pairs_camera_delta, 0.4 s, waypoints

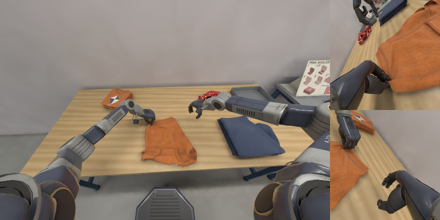R 192 27 721, 0 66 75, -49 -65 57, 42, tips 15 18 124, 24 75 125, 6 75 125, -10 40 66, -21 39 59. L -105 95 804, 0 66 75, -95 23 -20, 0, tips 15 -39 125, 26 -48 125, 6 -48 125, -10 -40 63, -21 -39 57. Base. Head 0 49. Camera 1504, 0 -66 -75

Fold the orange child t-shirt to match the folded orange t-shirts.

R: position x=+0 y=+0 z=+0 grip=-1 thumb thumb_x=+0 thumb_y=+0 thumb_z=+0 middle middle_x=+0 middle_y=+1 middle_z=+0 ring ring_x=+0 ring_y=+0 ring_z=+0 little little_x=+0 little_y=+0 little_z=+0 | L: position x=+0 y=-1 z=-1 thumb thumb_x=+6 thumb_y=-44 thumb_z=-26 index index_x=-9 index_y=+18 index_z=-10 middle middle_x=-3 middle_y=+20 middle_z=-13 ring ring_x=+0 ring_y=+0 ring_z=-4 little little_x=+0 little_y=+0 little_z=-3 | base forward=+0 left=+0 turn_left=+0.0 | head pan=+0.2 tilt=+0.0
